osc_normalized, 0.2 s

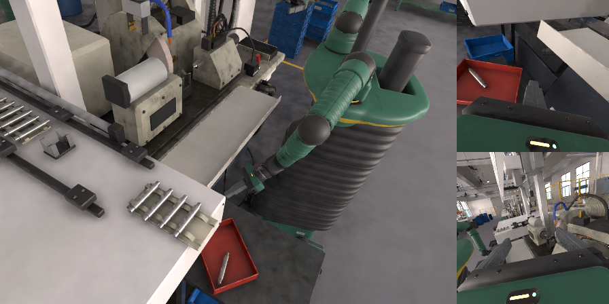R 359 -411 1379, 61 79 -7, 80 -61 2, 110. L 392 438 903, 68 39 -62, 50 -87 0, 0. Base. Camera 353 1183 1878, 6 -71 -70, -97 -21 12

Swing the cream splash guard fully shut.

[0.000, 0.000, 0.000, 0.000, 0.000, 0.000, -1.00, 0.183, -0.110, 0.097, 0.015, -0.035, -0.127, 1.00, 0.000, 0.000, 0.000]
